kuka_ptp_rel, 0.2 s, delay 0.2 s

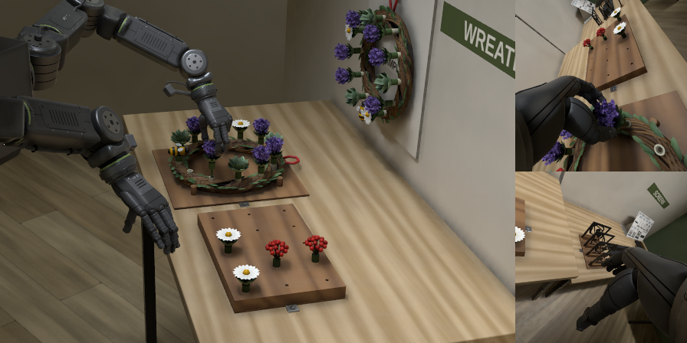R joints 117 22 -117 115 -113 69 -78, 499 -33 207, -1 0 -100, 100 -7 0, 81, tips 13 -10 103, 18 89 104, 3 90 105, -11 90 102, -24 88 86. L joints 75 114 -100 98 130 -43 -65, 302 556 98, 0 0 -100, -90 43 0, 41, tips 12 -13 104, 20 -67 105, 5 -66 105, -8 -35 47, -18 -35 43. Torso joints 766. Base. Camera 1197 -1110 957, -38 82 -44, 90 43 3

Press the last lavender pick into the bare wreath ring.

L: PTP_REL {A1 0.66, A2 -0.87, A3 -2.30, A4 -0.88, A5 1.05, A6 1.27, A7 -1.69}
L: GRIP(26.1)
